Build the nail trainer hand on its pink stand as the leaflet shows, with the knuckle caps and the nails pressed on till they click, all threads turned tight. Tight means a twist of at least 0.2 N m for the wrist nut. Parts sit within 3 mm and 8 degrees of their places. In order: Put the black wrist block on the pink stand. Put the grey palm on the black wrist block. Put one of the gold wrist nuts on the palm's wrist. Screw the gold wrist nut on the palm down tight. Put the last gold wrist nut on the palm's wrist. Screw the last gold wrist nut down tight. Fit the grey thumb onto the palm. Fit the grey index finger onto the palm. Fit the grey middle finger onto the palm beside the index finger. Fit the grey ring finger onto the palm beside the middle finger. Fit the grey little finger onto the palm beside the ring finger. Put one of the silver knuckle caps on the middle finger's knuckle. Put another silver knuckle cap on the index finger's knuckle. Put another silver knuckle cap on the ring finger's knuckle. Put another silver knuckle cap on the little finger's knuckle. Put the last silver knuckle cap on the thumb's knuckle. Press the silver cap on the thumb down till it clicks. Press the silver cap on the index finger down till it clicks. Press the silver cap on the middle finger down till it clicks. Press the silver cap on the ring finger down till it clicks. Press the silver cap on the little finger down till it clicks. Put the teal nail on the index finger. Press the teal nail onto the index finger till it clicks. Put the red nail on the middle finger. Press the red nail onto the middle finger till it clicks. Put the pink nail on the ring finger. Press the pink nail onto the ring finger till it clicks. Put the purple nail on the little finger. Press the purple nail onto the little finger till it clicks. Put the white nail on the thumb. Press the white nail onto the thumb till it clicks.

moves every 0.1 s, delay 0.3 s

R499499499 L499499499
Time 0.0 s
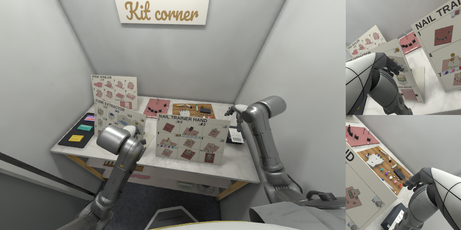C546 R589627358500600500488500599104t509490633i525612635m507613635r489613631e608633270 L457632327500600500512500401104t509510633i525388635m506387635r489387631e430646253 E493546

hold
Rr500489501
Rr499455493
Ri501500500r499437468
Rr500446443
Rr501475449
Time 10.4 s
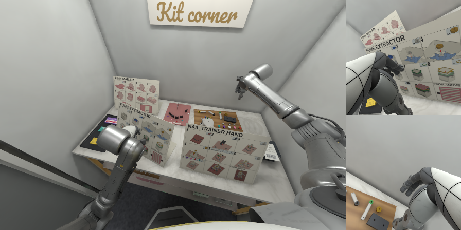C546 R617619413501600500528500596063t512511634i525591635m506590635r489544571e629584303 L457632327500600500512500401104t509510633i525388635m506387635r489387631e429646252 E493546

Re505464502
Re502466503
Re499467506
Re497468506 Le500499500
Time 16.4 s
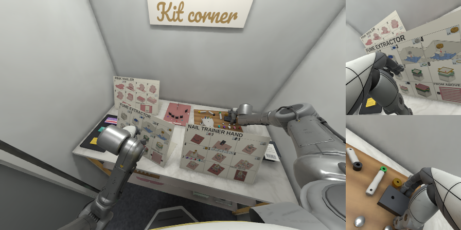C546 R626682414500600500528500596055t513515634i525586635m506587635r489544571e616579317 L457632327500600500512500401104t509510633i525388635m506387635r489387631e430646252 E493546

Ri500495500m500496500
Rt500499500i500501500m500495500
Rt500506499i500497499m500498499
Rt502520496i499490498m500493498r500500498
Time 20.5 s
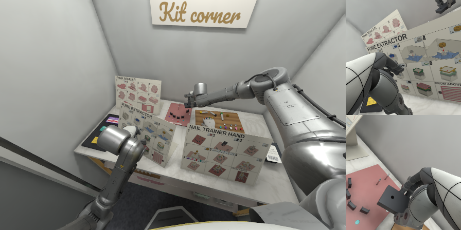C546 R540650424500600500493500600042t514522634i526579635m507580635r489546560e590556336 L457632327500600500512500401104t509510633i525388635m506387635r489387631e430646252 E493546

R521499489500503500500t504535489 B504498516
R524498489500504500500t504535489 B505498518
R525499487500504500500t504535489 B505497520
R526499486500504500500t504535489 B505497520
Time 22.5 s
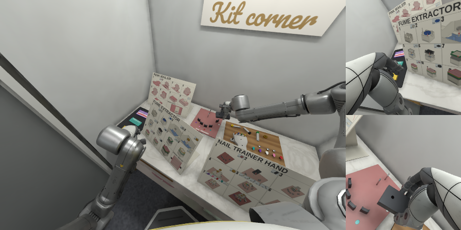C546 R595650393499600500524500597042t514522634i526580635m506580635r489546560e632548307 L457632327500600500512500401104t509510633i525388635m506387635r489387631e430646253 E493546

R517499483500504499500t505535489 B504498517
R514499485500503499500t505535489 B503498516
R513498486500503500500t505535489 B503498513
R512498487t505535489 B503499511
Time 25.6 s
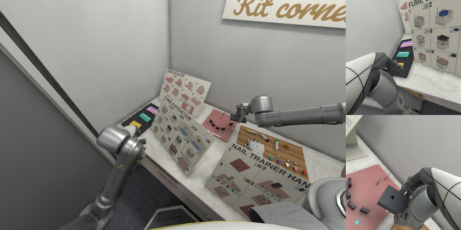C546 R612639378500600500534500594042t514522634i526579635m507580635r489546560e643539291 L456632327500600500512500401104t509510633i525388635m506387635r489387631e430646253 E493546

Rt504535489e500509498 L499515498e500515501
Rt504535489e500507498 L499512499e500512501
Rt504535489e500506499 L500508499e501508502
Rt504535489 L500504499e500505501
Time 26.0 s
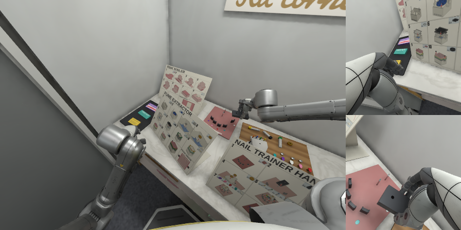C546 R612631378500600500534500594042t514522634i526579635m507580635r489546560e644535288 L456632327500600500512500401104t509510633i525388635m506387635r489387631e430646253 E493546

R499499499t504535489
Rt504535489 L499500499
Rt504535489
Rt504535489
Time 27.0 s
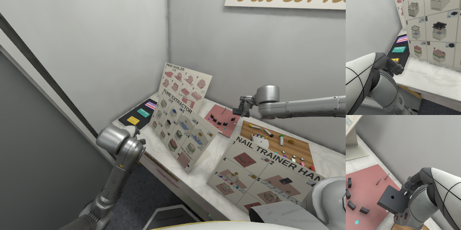C546 R610627380500600500532500595042t514522634i526579635m507580635r489546560e644533289 L455632327500600500514500401104t509510633i525388635m506387635r489387631e429646252 E492545

Rt504535489 E373488
Rt504535489 E382489
Rt504535489 E408492
Rt504535489 E444495
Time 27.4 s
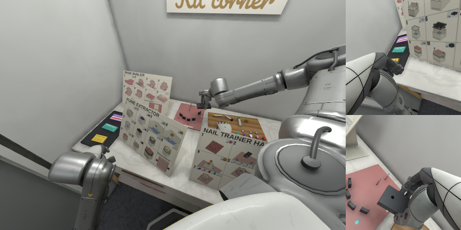C544 R545628408500600500494500600042t514522634i526579635m507580635r489546560e611534337 L422632301500600500550500413104t509510633i525388635m506387635r489387631e426646222 E470543

Rt504535489
Rt504535489
Rt504535489
Rt504535489
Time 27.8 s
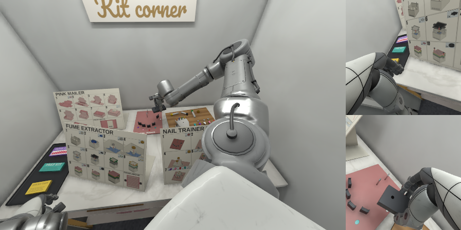C542 R476628411500600500458500591042t514522634i526579635m507580635r489546560e564534368 L401633266500600500578500438104t509510633i525388635m506387635r489387631e434647194 E448541

Rt504535489
Rt504535489
R499498499t504535489
R493498503500497500500t504535489
R487498508500494500500t504535489
R484499511500488500500t504535489
R484499511500484500500t504535489
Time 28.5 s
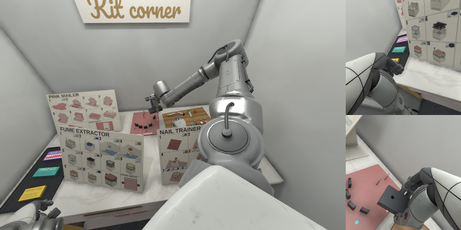C542 R473628411500600500456500590042t514522634i526579635m507580635r489546560e561534370 L400633264500600500579500439104t509510633i525388635m506387635r489387631e435647193 E447541

R484499511501482500500t504535489
R483498511501481500500t504535489
R483497511500481500500t504535489
R483497511500482501500t504535489e477495504
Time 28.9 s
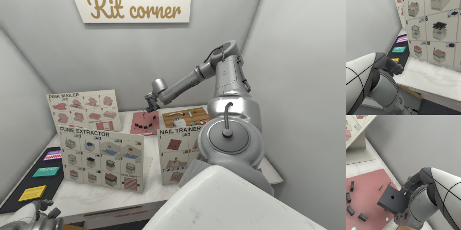C542 R467629415500600499443501582042t514522634i526579635m507580635r489546560e557535371 L400633264500600500579500439104t509510633i525388635m506387635r489387631e435647192 E447541

R483498511500482501500t504535489
R484499511501482500500t504535489
R484499512501482500500t504535489e466494503
R485500512501483500500t503535489e471503503
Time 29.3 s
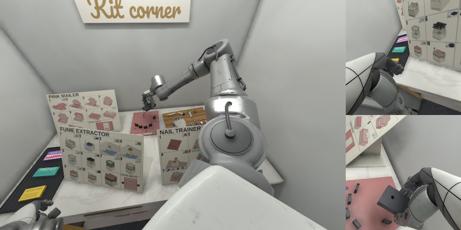C542 R459629420501600499423501563042t514522634i526579635m507580635r489546560e549534372 L400633264500600500579500439104t509510633i525388635m506387635r489387631e435647192 E447541

R484502510501483500500t503535489e480522506
R484505509501482499500t503535489e483534507
R486509508500481499500t503535489e482540506
R487511507500481500500t503535489e477539505
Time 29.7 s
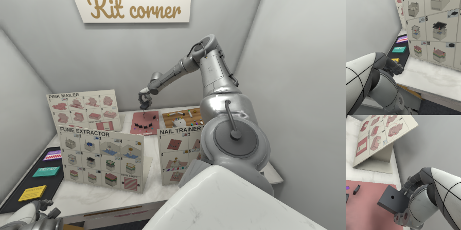C542 R453629426500600500409500541042t514522634i526579635m507580635r489546560e538532374 L400633264500600500579500439104t509510633i525388635m506387635r489387631e435647193 E447541

R489514506500481500500t503535489
R492515504500481500500t503535489
R496517502500483500500t503535489
R498516500501485500500t503535489
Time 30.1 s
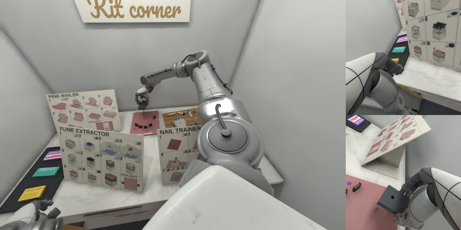C542 R446633430501600500401501516042t514522634i526579635m507580635r489546560e531546375 L400633264500600500579500439104t509510633i525388635m506387635r489387631e435647193 E447541

R500510498501490500500t503535489
R500502498t503535489
Rt503535489
Rt503535489
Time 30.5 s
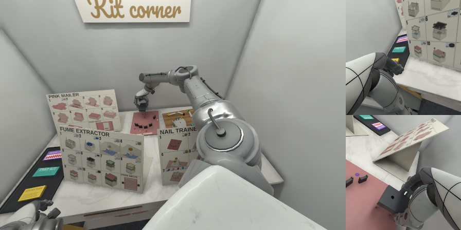C542 R444640432500600500400500490042t514522634i526579635m507580635r489546560e521559375 L401633264500600500579500439104t509510633i525388635m506387635r489387631e435647192 E447541

Rt503535489
R501501496t503535489
R501504493500501500500t503535489
R501506491t503535489
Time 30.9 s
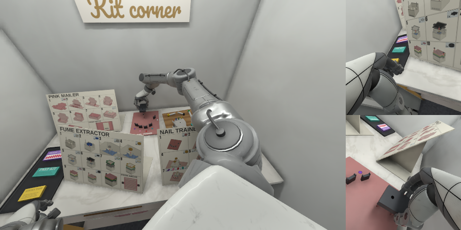C542 R444641432500600500401500487042t514522634i526579635m507580635r489546560e520561375 L401633264500600500579500439104t509510633i525388635m506387635r489387631e435647193 E447541

R501506491500501500500t503535489
R501505494t503535489
R501504497t503535489
R500504498t503535489
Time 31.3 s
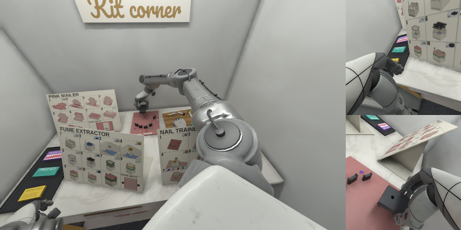C542 R444643430501600500401501488042t514522634i526579635m507580635r489546560e521561375 L401633264500600500579500439104t509510633i525388635m506387635r489387631e435647192 E447541

R500504498t503535489
R500503498t503535489
R500503498t503535489
Rt503535489
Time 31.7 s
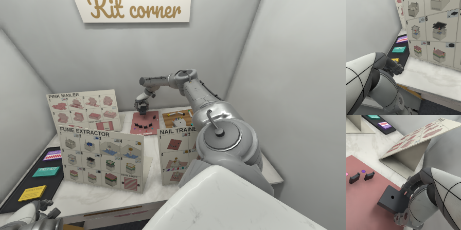C542 R444646430501600500401501488042t514522634i526579635m507580635r489546560e522562375 L401633264500600500579500439104t509510633i525388635m506387635r489387631e435647193 E447541

R501500498t503535489
Rt503535489
R501498498t503535489
Rt503535489
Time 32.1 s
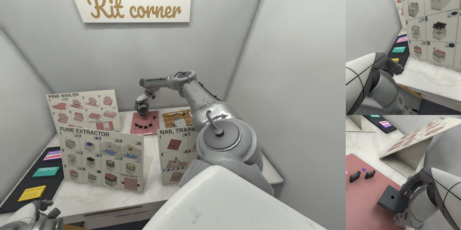C542 R444648429501600500401501488042t514522634i526579635m507580635r489546560e521564374 L401633264500600500579500439104t509510633i525388635m506387635r489387631e435647193 E447541

Rt503535489
R500500498t503535489
R500505498t503535489
R500510498t503535489e489508497
R501513498t503535489
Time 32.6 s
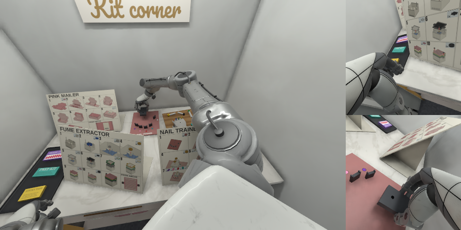C542 R444648429501600500401501488042t514522634i526579635m507580635r489546560e521564375 L401633264500600500579500439104t509510633i525388635m506387635r489387631e435647192 E447541

R500514498t503535489
R501514498t503535489
R501512498t503535489
R500509498t503535489
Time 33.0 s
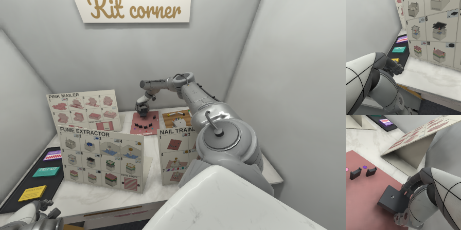C542 R444653429501600500401501488042t514522634i526579635m507580635r489546560e519566374 L401633264500600500579500439104t509510633i525388635m506387635r489387631e435647192 E447541

R500505498t503535489
Rt503535489
Rt503535489
R501498498t503535489
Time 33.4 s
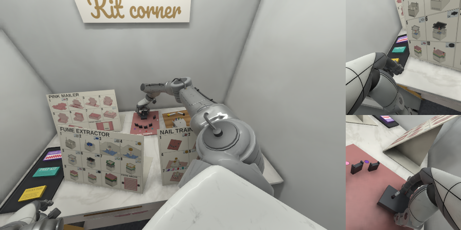C542 R444659430501600500401500488042t514522634i526579635m507580635r489546560e516571373 L401633264500600500579500439104t509510633i525388635m506387635r489387631e435647192 E447541

Rt503535489
Rt501520495i499490498m500491497
Rt500502500i500499500m500499500
Rt500499500i500501500m500501500
hold
Rt500500499i500501500m500501500
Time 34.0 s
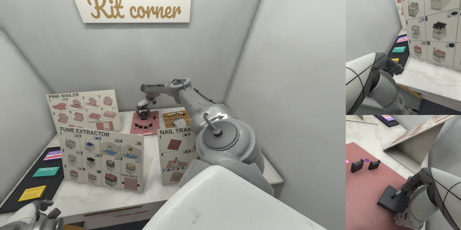C542 R444660430501600500401501488042t514521634i526579635m507580635r489546560e516572372 L401633264500600500579500439104t509510633i525388635m506387635r489387631e435647192 E447541

Ri500501500
Rt499496500i500504500m500504500
Rt499492500i500507500m500508500r500498505
Ri500507500r500497507
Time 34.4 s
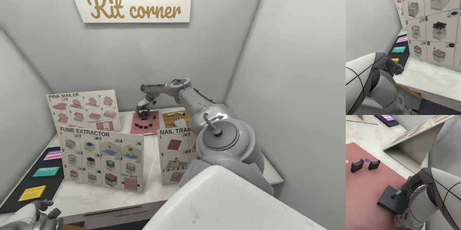C542 R444660430501600500401501488047t513519634i526582636m507582635r489546560e516572372 L401633264500600500579500439104t509510633i525388635m506387635r489387631e435647192 E447541

Rt499497500i500504500m500504500r500498508
Ri500501500m500500499r500499506
Rm500499500r500500504
R500494497
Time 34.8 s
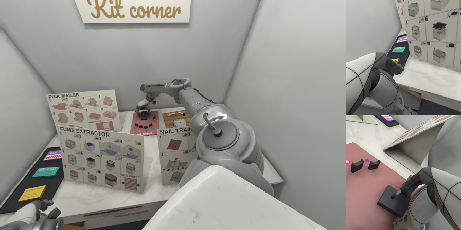C542 R444660430501600500401501488061t512512634i526589636m507589635r489544566e516572373 L401633264500600500579500439104t509510633i525388635m506387635r489387631e435647192 E447541

R501487497500500501500r500500502
R502476498
R503465498e509477506
R510460496500499500500t500497500i500503500m500503500
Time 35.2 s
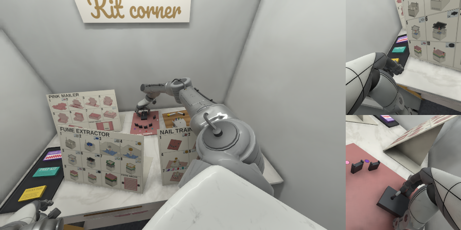C542 R444658429500600500401500488060t512512634i526589636m507589635r489543571e516571373 L401633264500600500579500439104t509510633i525388635m506387635r489387631e435647192 E447541

R524461492500496500500t499494500i500507500m500507500 L500499498
R538469489499495500500t499491500i500510500m500510500
R548480488499494500500t498489500i500511500m500511500
R552490487499494500500t498489500i500510500m500511500e541486498
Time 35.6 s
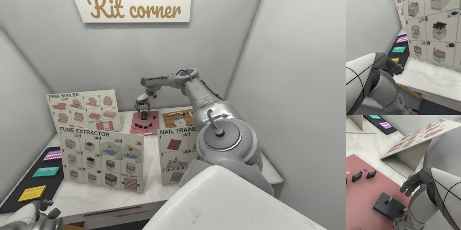C542 R447645429500600501401500487063t512511634i526590636m507590635r489543572e524561375 L401633264500600500579500439104t509510633i525388635m506387635r489387631e435647192 E447541

R552495486499494500500t498489500i499508500m500511500e540489495
R552497486499494500500t498490499i500509499m500511500e536489494
R552498486499494500500i500507499
R552498487499494500500
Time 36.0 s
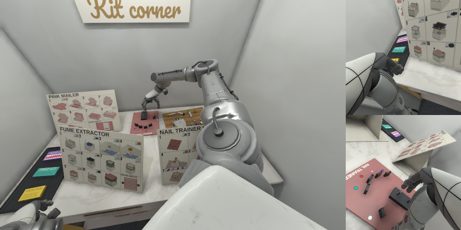C542 R466638424500600501402500479090t510498634i526604636m507604636r489543572e543552375 L400633264500600500579500439104t509510633i525388635m506387635r489387631e435647192 E447541

R553500486499493499500
R553502486499493500500
R553505487499494500500
R549509488500495500500
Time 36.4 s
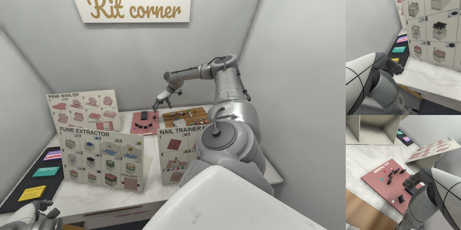C542 R488637419499600500404500471104t509490633i526612635m507613636r489543572e559546372 L400633264500600500579500439104t509510633i525388635m506387635r489387631e435647193 E447541

R542514489500495499500
R532518491499495499500
R518518495e497509503
R507514497500498500500e493506504
